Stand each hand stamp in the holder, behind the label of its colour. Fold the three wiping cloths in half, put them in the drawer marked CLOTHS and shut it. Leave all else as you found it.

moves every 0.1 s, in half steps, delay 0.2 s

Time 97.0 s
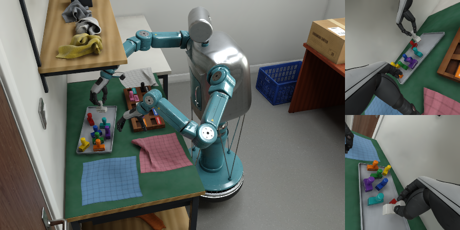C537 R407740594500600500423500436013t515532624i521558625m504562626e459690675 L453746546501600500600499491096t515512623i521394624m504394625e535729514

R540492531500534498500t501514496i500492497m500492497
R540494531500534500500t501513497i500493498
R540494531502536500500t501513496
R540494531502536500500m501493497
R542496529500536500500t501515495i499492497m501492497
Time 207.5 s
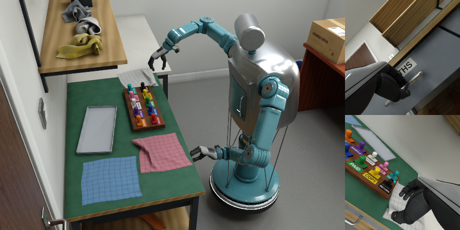C537 R479741684500600500401500485044t515517625i522576625m504577625e553694741 L524802551418553479552585513007t515464625i521442626m504441625e596754509

Li499520491
L504496500
hold
hold
hold
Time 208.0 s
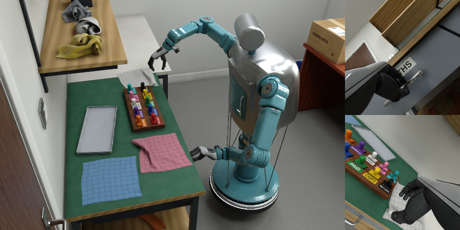C537 R478741684500600500401500485044t515517625i522576625m504577625e553694741 L524803551418554479552584513000t516460623i524445625m503445625e595754509

hold
B498500500
B497500500
B496500500
B495500500
B494500500
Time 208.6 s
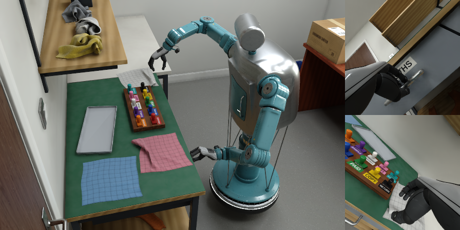C537 R479741684500600500401501485044t515517625i522576625m504577625e554694741 L524803550418553479552584513000t517460623i526446625m503446625e596754510

Li493519490m502509495 B493500500
B492500500
B491500500
B491500500
B490500500
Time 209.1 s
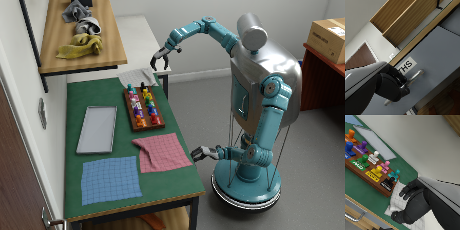C537 R482741685501600500401501485044t515517625i522576625m504577625e557694742 L527803551418553479552584513000t516460623i524445625m505446625e599754511

B489500500
B488500500
Li496518492 B488500500
B487500500
B486500500
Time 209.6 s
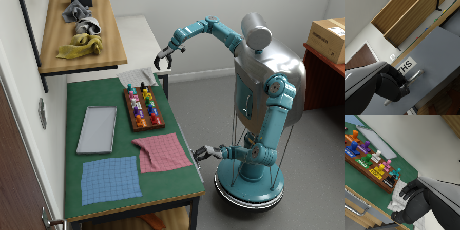C537 R488741686501600500401501485044t515517625i522576625m504577625e563694743 L532803553418553479552584513000t516460623i523445625m505446625e605754512

B486500500
B485500500
B485500500
B484500500
B484500500
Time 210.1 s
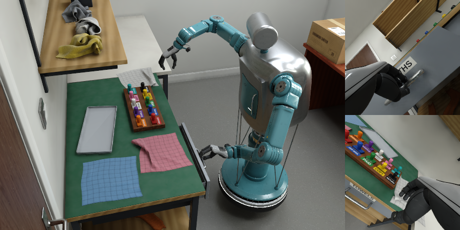C537 R495741688501600500401501485044t515517625i522576625m504577625e570694745 L540803554418553479552585513000t517460623i526445625m505445625e612754514

B484500500
B483500500
B483500500
B483500500
B483500500
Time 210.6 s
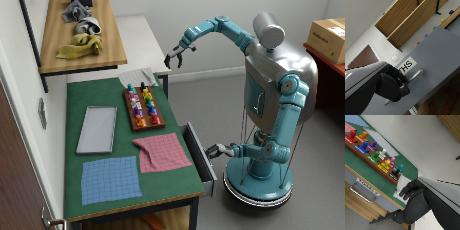C537 R504741690501600500401501485044t515517625i522576625m504577625e579694747 L548803557418553479552585513000t517460623i526445625m505445625e621754516

B483500500
B483500500
B483500500
B483500500
B484500500
